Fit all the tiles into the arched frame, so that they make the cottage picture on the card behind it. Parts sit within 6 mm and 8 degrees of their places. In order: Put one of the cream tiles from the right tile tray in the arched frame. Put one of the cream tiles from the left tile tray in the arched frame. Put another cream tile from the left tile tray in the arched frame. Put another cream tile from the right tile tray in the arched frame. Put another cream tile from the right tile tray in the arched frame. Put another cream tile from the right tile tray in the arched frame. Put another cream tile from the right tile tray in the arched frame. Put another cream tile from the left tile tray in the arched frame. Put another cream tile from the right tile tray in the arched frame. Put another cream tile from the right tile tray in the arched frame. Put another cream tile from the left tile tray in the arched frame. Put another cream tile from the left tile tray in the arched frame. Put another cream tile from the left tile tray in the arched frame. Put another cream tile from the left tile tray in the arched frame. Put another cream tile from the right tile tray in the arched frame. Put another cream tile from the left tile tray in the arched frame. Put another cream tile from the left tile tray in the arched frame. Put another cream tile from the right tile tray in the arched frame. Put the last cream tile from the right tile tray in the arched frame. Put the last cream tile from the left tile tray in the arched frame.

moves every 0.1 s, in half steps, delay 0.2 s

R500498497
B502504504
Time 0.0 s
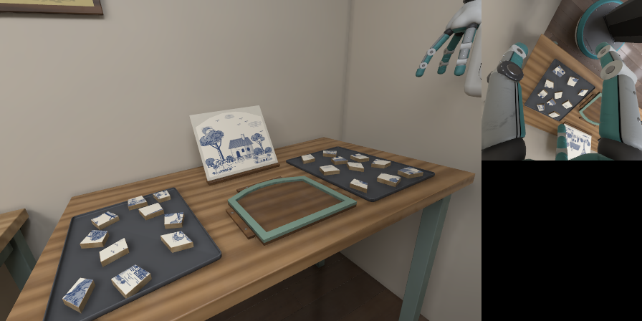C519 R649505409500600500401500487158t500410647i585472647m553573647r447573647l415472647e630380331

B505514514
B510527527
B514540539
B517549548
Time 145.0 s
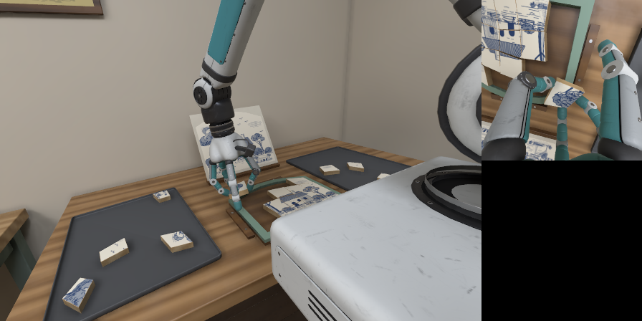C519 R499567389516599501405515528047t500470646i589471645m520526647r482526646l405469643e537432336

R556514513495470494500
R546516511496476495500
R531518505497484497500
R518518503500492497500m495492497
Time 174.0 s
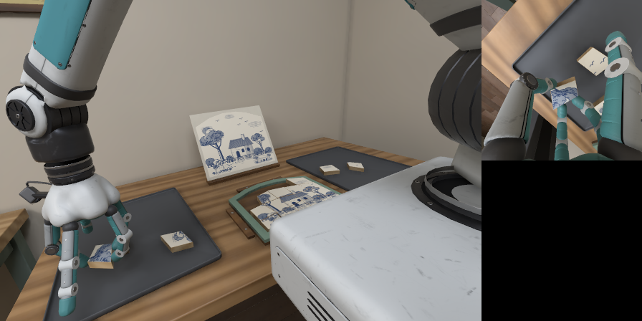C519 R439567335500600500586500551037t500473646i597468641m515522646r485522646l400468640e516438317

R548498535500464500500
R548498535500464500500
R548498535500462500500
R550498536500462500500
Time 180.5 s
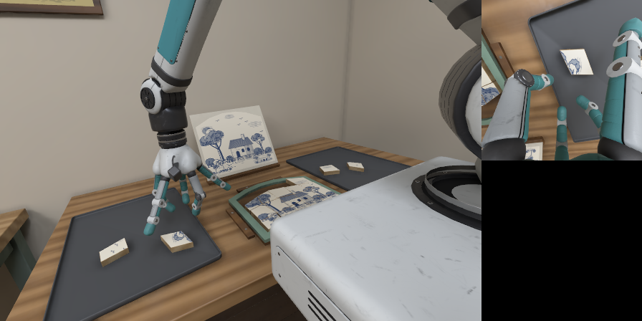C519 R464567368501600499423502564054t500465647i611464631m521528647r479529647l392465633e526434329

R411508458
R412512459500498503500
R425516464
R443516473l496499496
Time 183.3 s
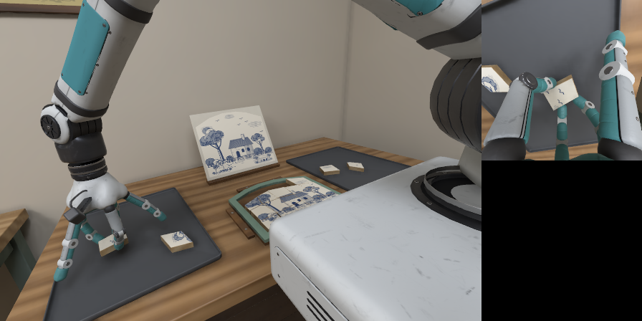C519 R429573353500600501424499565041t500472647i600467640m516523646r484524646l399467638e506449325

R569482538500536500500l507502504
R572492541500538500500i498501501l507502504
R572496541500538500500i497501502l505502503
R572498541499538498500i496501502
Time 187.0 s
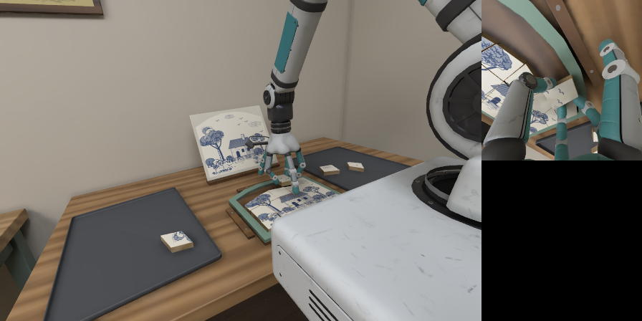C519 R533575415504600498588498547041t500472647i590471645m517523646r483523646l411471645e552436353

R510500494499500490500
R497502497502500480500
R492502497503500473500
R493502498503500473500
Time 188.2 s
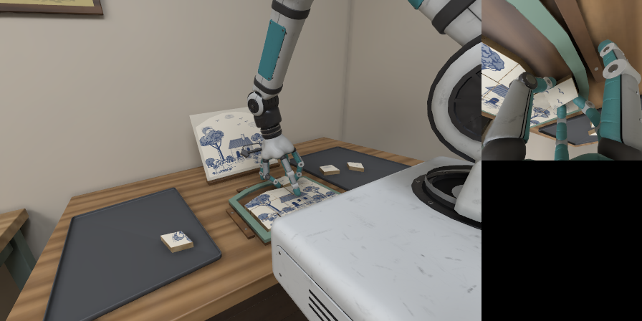C519 R533576414523597500586479547042t500470647i589471645m517523646r483523646l411471645e546438353

R502498499r499501500
Rt500497500i502499499m503502500r498502500l498499499
R502496499t500497500i503499499m502502500r498502500l497499499
R502492499i513496493m502503500r498502500l487496493
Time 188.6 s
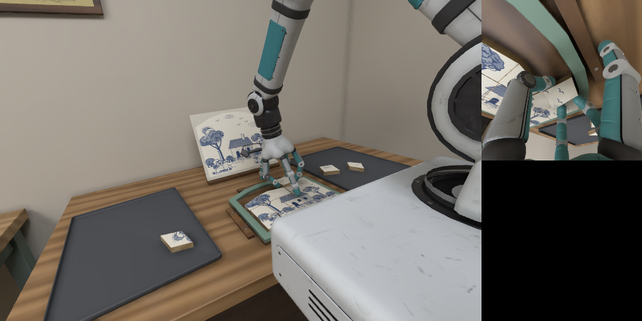C519 R533576414523597500586479547045t500469647i589471645m517524646r482524646l411471645e546438353

R503486500i516495490l484495490
R510476502498502501500i515495490l486495490
R519466507501504504500t500499500i511496492m501502500r499502500l491497493
R538466517502508509500t500495500i507497494m503504500r497505500l493498494
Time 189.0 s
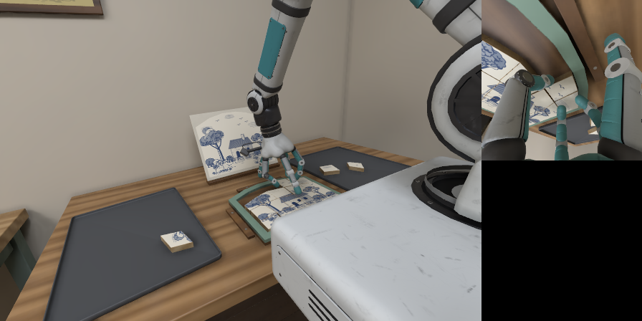C519 R533575414523597500586479547051t500466647i600468639m520527646r480527646l399467639e546437352

R559472529502512514500t500492500i504499496m505507500r495507500l496499496
R575480538502514517500l496499496
R586488542503516519500i504499496
R591496545503518521500i504499496
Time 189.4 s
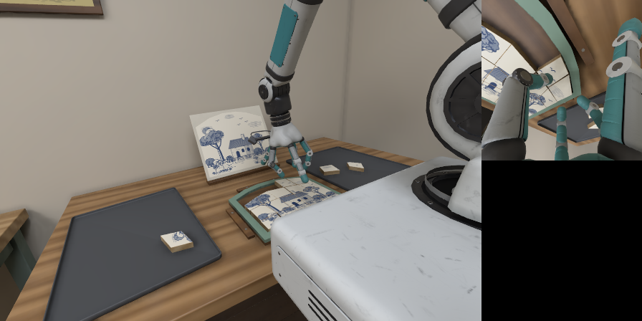C519 R541568418517599500590485541060t500461647i610464632m522530646r478531646l390464632e553434350

R591500545501520520500
R590508544502518511500
R586514542501518504500
R572518535500516500500
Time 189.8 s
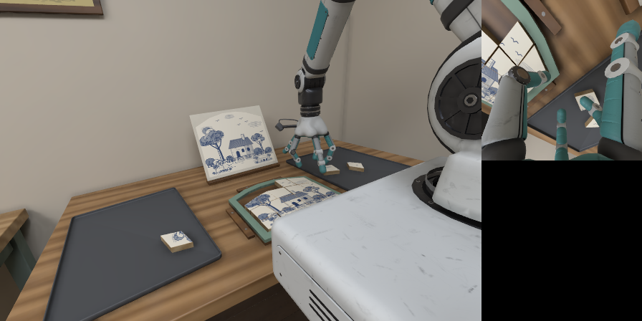C519 R559567428501600500596499529069t500458647i609465633m525534647r475534646l387464629e564435354

R555520527500512497500
R536518517
R521514509502504499500
hold
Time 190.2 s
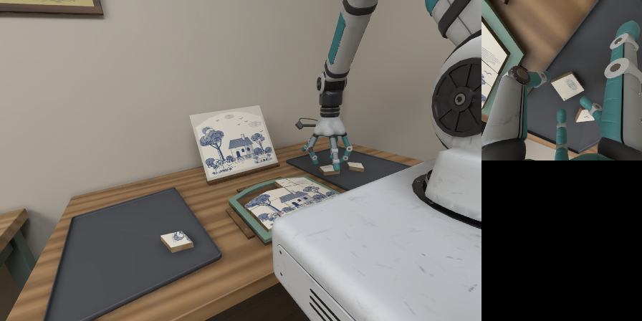C519 R575571437500600500598500517069t500458647i609465633m525534647r475534646l387464629e571441361

R502500499
R500498497500500500500
hold
R500500500
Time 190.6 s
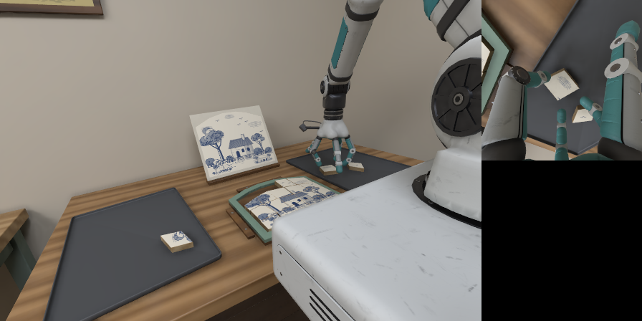C519 R578573438500600500599500516069t500458647i609465633m525534647r475534646l387464629e573442363

R500510500
R499520498
R499524498
R499522498t500502500m499499500r501499500
R499514498t500505500m497496500r503496500
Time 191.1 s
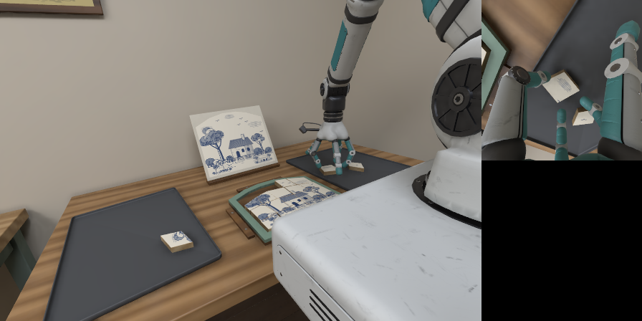C519 R578576438500600500599500515069t500458647i609465633m525534647r475534646l387464629e573443364

R500508497t500505500
R502502499t500505500m497496500r503496500
Rt500505500m497496500r503496500
Rt500501500m499500500r500499500
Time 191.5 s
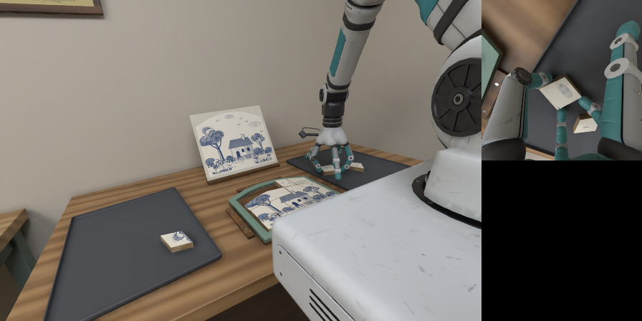C519 R577580438500600500599500516061t500462647i609465633m523531647r477531647l387464629e573445366

Rt500504498i503499497m498498499r502498499l502500502
Rt500507497i499500500m497496498r503495498l506502505
Ri496501503m498495498
R500498497i495501504m498495498r503494498l506502505
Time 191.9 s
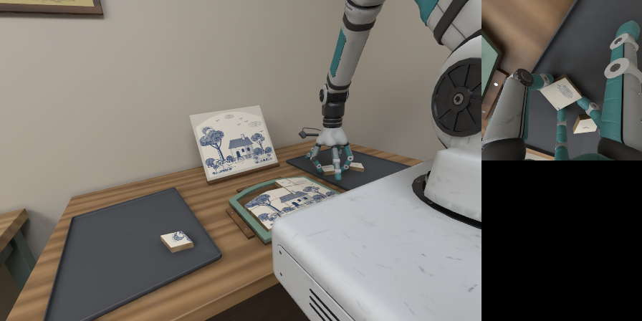C519 R578580438500600500599500516057t500464646i609465633m521530646r479530647l388464630e573445366

R499498496i496501503m498495499l506502505
Rl506502505
R499498498i499500501l506502504
Rl506502504
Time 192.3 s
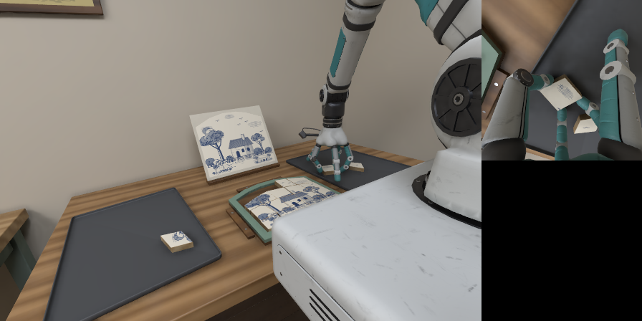C519 R577580438500600500599500516055t500465646i601467640m521529646r479529646l396466636e573445366

Rl507502504
R502494499l507502504
R502488499r502494498l507502504
R497478497l506502503
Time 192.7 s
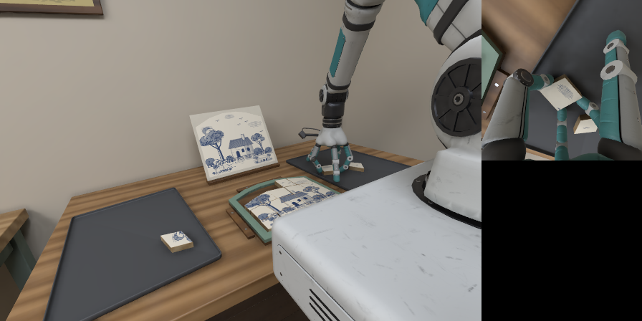C519 R577580438500600500599500516055t500465646i600467640m521529646r479529646l403469641e573445366

R495466494
R480458488500498500500
R459456480500494500500
R437464470500492500500
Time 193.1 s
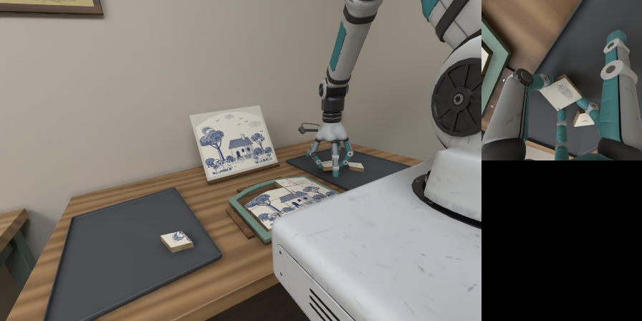C519 R576574438500600500599500516055t500465646i600467640m521529646r479529646l410471645e572443363

R421476460500492500500
R411486455500490500500
R409494455500490500500
R409498455499490498500
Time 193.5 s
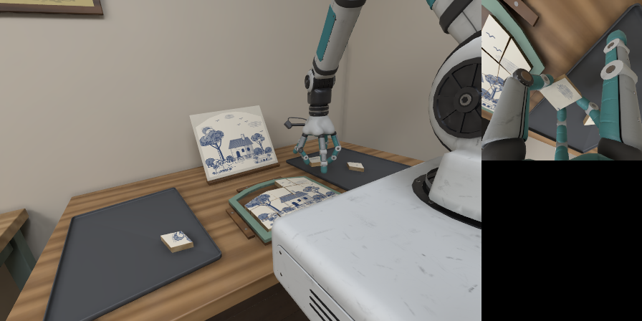C519 R561568430501600500598499522055t500465646i600467640m521529646r479529646l410471645e567437356

R409500455499490498500m499495498
R409502455499490498500
R409506455499490498500
R418512460500490500500
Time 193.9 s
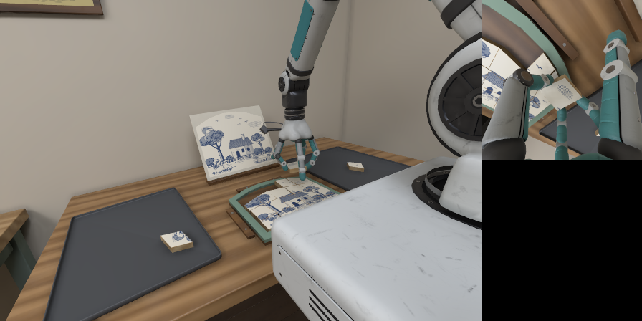C519 R541568420502600500596498529055t500465646i600467640m521529646r479529646l410471645e558434351

R433516468500492500500
R454518477500494500500
R476518487t500507498m499495499r501494499
R492514494
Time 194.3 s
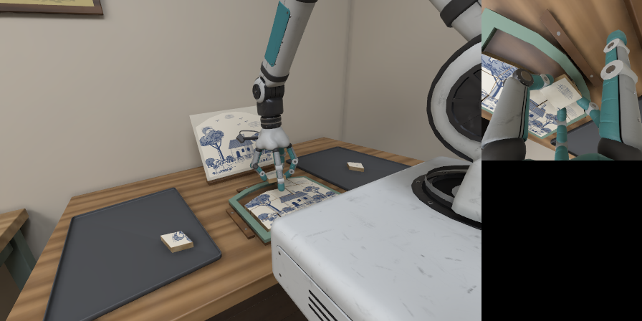C519 R524571412504600500593496536055t500464646i600467640m521529646r479529646l410471645e550434348

R497506497498500501500
R502500499
hold
hold
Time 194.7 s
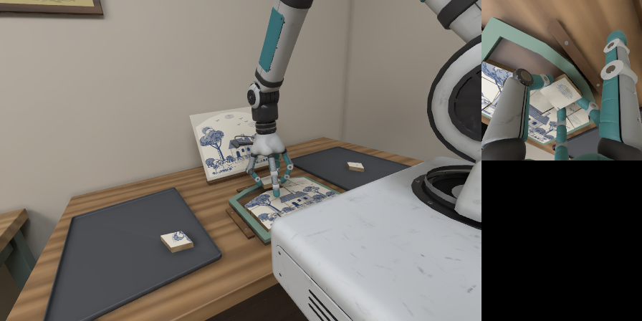C519 R521574411504600500593497536055t500464646i600467640m521528646r479529646l410471645e547435349

hold
hold
R503498500
hold
R503498500
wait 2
R503504500498500501500
R504510502497500500500
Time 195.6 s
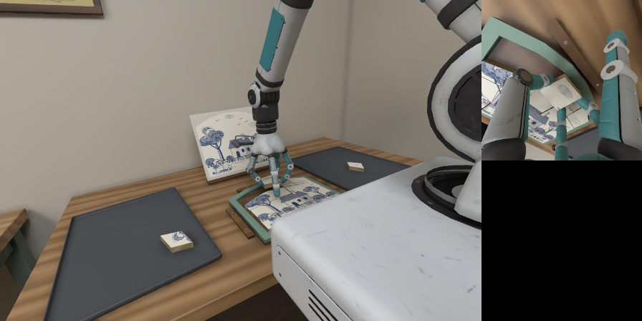C519 R522574412503600500593497536055t500464646i600467640m521528646r479529646l410471645e548435350

R504508502497500500500
R504504499
R510500494
R515500490
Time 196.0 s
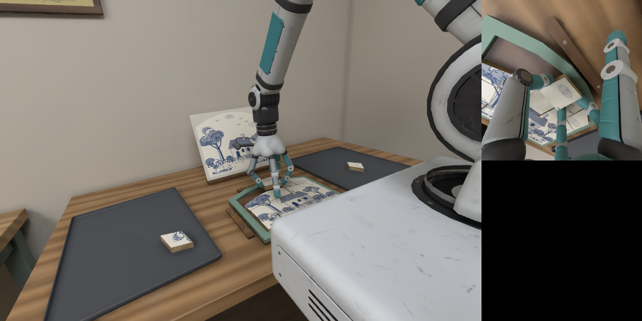C519 R522575412503600498593498536055t500464646i600467640m521528646r479529646l410471645e547436351

R508500494499500490500
R497502497497500479500
R492504499498500473500
R493504501499500474500m500496499r501494498
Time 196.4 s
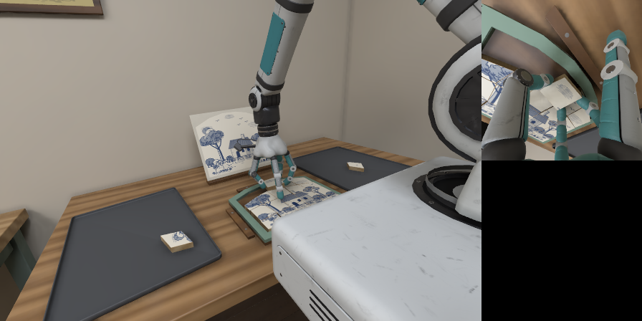C519 R524576411509600497593493536055t500464646i600467640m521528646r479529646l410471645e547436351

R497502500500500484500
hold
hold
hold
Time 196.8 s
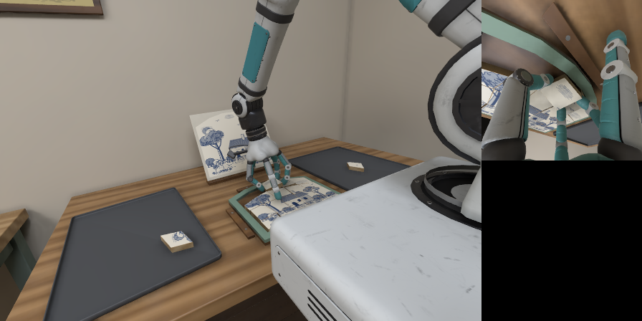C519 R522576411524597497591479536055t500464646i600467640m521528646r479528646l410471645e541440353

hold
hold
Rt500504499m500498500r500497499
Rt500501500m500499500r500499500
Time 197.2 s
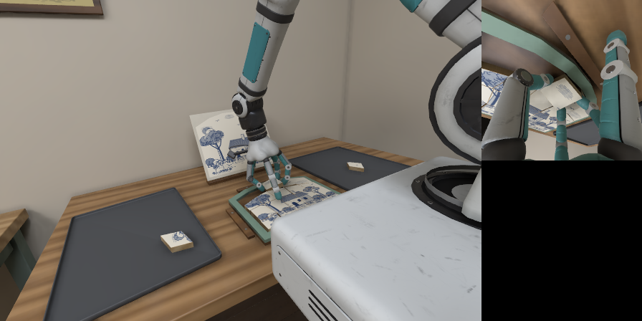C519 R522576411523597497591479536055t500464646i600467640m521528646r479528646l410471645e541440353

Rt500499500m500501500r500501500
Rm501501500
Rt500499500r499501500
Rm501501500
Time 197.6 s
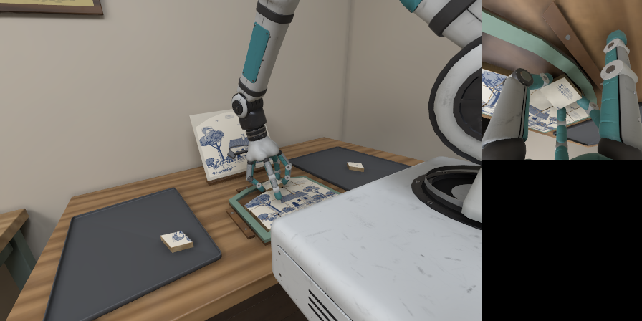C519 R522577411523597497591479536057t500462647i600467640m521529646r479529646l410471645e541440353

Rt500497500m502503500r497503500
R503496500i502499498l496499498
R503492500i507498495l488496493
R504486499i508498494m501502500l484495490
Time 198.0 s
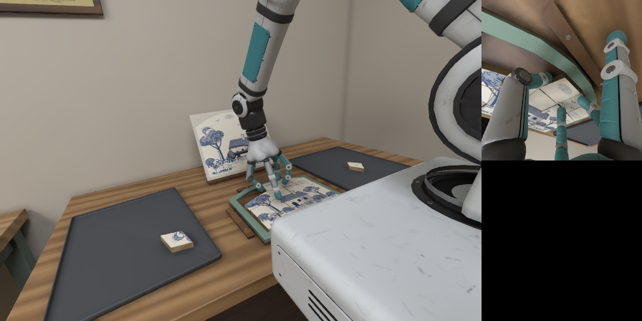C519 R522576411523597497591479536062t500460647i600467640m523531646r477531646l410471645e541440353

R510474499i509497493r500501500l485495490
R520466504500498503500t500503499i507498493m500499500r501499500l487496490
R540466513500496506500t500505499m498497500r503497500
R562470520499494508500t500505500r503496500
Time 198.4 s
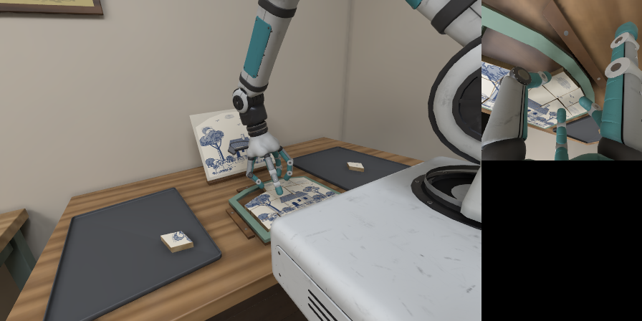C519 R524572411523597497591480537066t500459647i609465633m524533646r476533646l393465634e542438352

R580478529499492511500m498497500
R591488533500490513500t500502500i503499497l501500500
R597494533500490513500t500501500i504499496m500500501l500500499
R598496535502490511500t500499500i502499498m499499500
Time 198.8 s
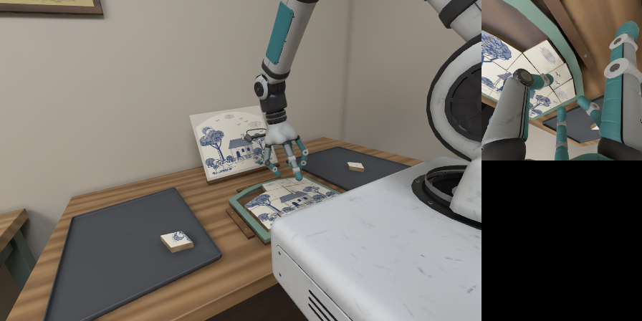C519 R538567417516599497590487542057t500464647i608465633m522530646r479529646l388464630e551434349

R598498535502490511500t500499500
R597500533502490511500m499499500
R597500533502488511500
R597498533501488510500i505499495
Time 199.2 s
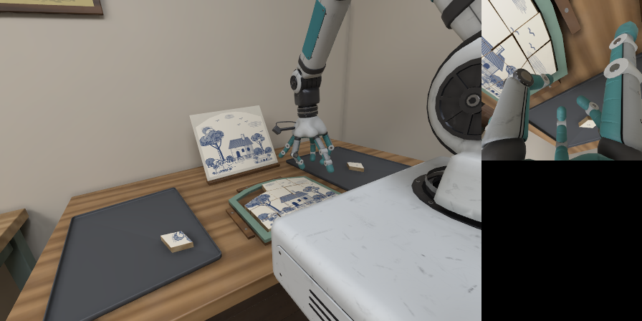C519 R559567425506600499587495548056t500464647i608465634m521529646r479529646l388464629e562434352

R595500534502490506500
R595504534501490502500i503499498
R594510533500490500500
R590514531502490499500i504499496
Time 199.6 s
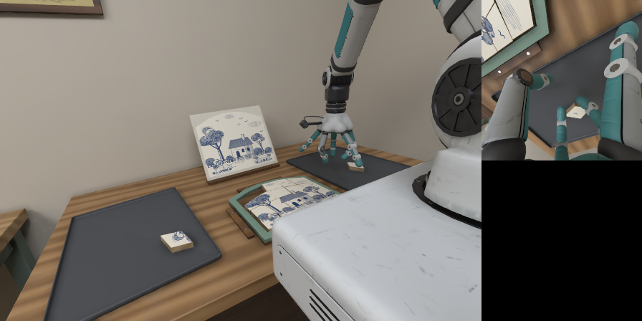C519 R579567433499600500583500555056t500464646i609465633m521529647r479529646l388464629e572436356

R577516526502492499500i503499497
R561518522500494497500
R540516513500496497500
R521512506500496500500
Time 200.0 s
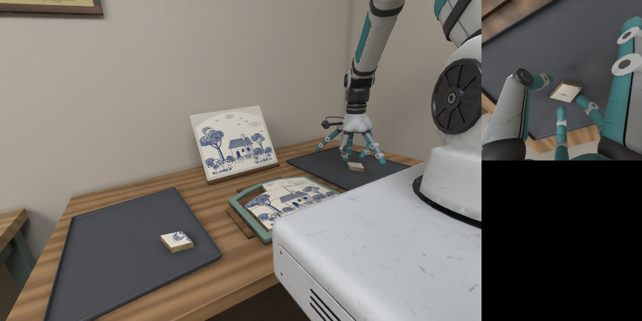C519 R598571439499600500579501561056t500464646i612464630m521529647r479529646l388464629e581442362

R508506501
hold
hold
hold
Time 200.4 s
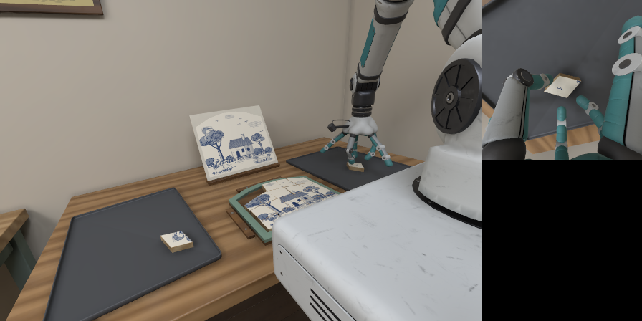C519 R602573441500600499578501563056t500464646i612464629m521529647r479529646l388464629e584446365

hold
hold
R497498497
hold
hold
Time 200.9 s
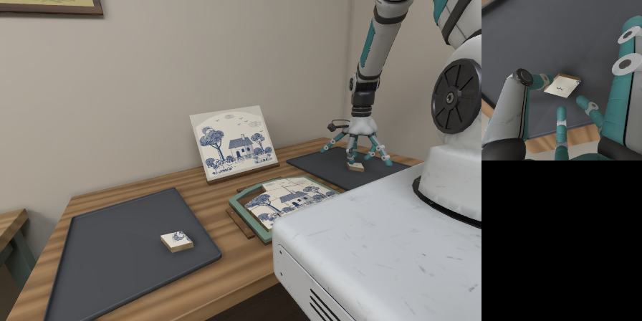C519 R602573441500600499578501563056t500464646i612464629m521529647r479529646l388464629e584446365

hold
R500510500
R500520500502500499500
R500524500
R500522497t500501500m499499500r501499500
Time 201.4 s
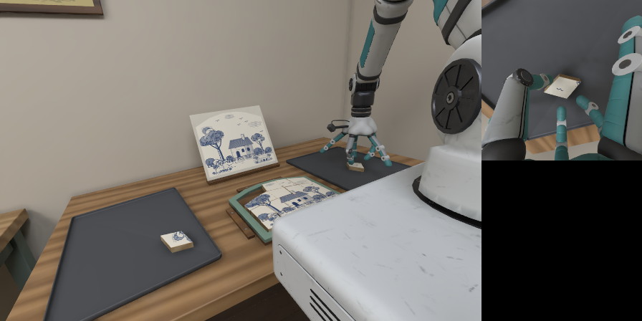C519 R602574441500600500578500563056t500464646i612464629m521529647r479529646l388464629e584446365

R502514499t500505500m497496500r503496500
R502506499
Rt500505500m497496500r503496500
Rt500505500m497496500r503496500
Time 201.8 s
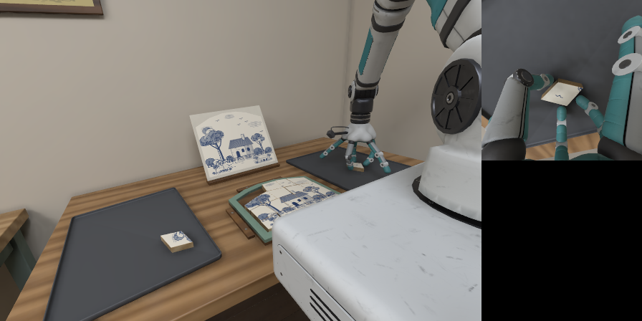C519 R602579441500600500578500563053t500466647i612464629m520528647r480528646l388464629e584449367

R499498498r503496500
Rt500503499i499500501m498498499r501498499l500500501
Rt500506497i494502505m497495497r503496498l502500502
R500492497l505502505
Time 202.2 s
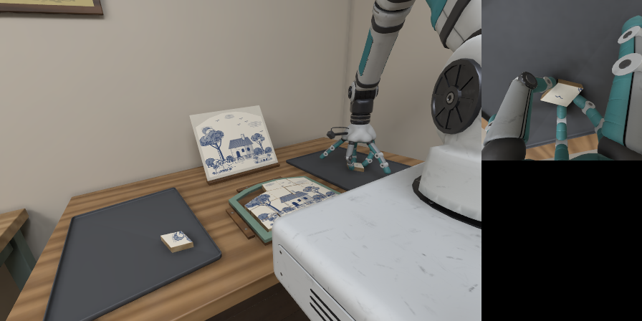C519 R602580442500600500578500563043t500471647i612464629m517524647r483524647l388464629e584449367

R500484497t500507498i494502505m496494498r504495498l506502505
R497470497t500506498i494502505l506502505
R493456495500496500500i494502505l506502505
R482452492500486500500i494502504r503496498l506502505
